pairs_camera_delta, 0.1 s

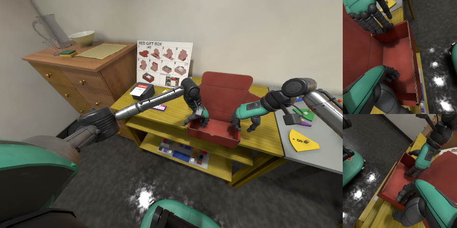R 302 62 481, 27 70 66, -87 -12 48, 20, tips 15 27 124, 21 60 122, 4 63 122, -12 67 121, -28 70 109. L 113 55 573, -29 67 69, -95 -10 -30, 90, tips 15 5 124, 20 -100 125, 4 -100 125, -13 -99 121, -28 -98 105. Base. Camera 1223, -8 -67 -74

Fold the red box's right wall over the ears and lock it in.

R: position x=+8 y=+13 z=+12 rotation rx=-1.4 ry=+0.9 rz=-0.5 grip=+10 thumb thumb_x=+0 thumb_y=+0 thumb_z=+0 index index_x=+1 index_y=+11 index_z=+4 middle middle_x=-1 middle_y=+8 middle_z=+5 ring ring_x=-1 ring_y=+1 ring_z=+1 little little_x=+0 little_y=+0 little_z=+0 | L: position x=-3 y=+8 z=+8 rotation rx=-1.1 ry=-1.6 rz=+1.8 grip=-1 thumb thumb_x=+0 thumb_y=-1 thumb_z=+0 index index_x=+1 index_y=+0 index_z=+0 middle middle_x=+1 middle_y=-1 middle_z=+1 ring ring_x=+0 ring_y=+1 ring_z=+0 | base forward=+0 left=+0 turn_left=+0.0
